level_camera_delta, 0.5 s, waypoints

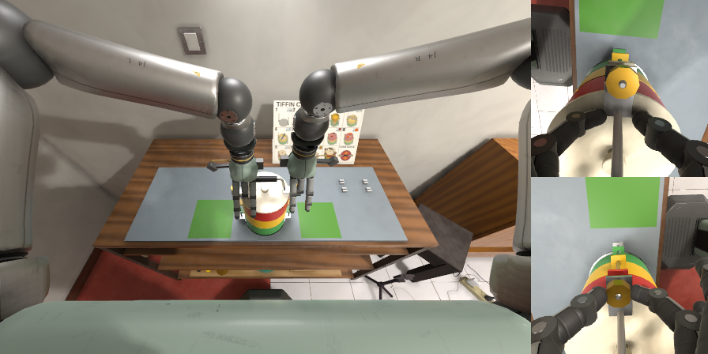R 96 468 329, -1 100 -1, 6 -1 -100, 19, tips 0 -20 144, 23 79 145, 0 16 146, -23 82 144. L -59 478 328, 0 100 2, -1 -2 100, 24, tips 0 22 142, 23 -100 131, 0 -20 144, -23 -96 135. Base. Head 0 52. Camera 699, 0 79 61, 100 0 0

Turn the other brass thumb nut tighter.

R500500501500520500485t500526488i500500500m500462478r500500500 L499511499498500501511t500506503i500500500m500494503r500496496 B500500500 E501500
